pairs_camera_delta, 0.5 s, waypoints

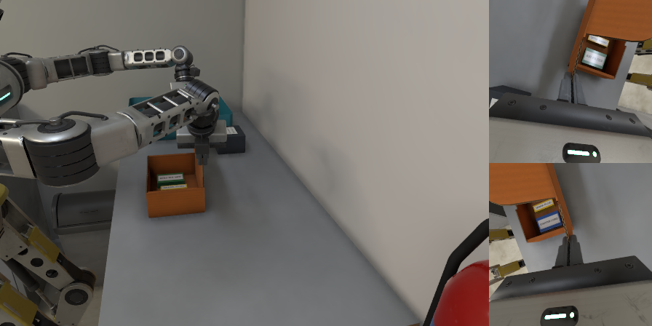R -105 -9 877, -7 59 80, 99 -3 11, 2. L -180 -148 1165, 14 99 -1, -94 13 -31, 2. Base. Camera 562, 3 -90 -43

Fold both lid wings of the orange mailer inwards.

R: position x=-23 y=-1 z=+1 rotation rx=-0.4 ry=+19.6 rz=+8.7 grip=-2 | L: position x=-19 y=+4 z=-10 rotation rx=+0.1 ry=-19.1 rz=-9.8 grip=-2 | base forward=+0 left=+0 turn_left=+0.0
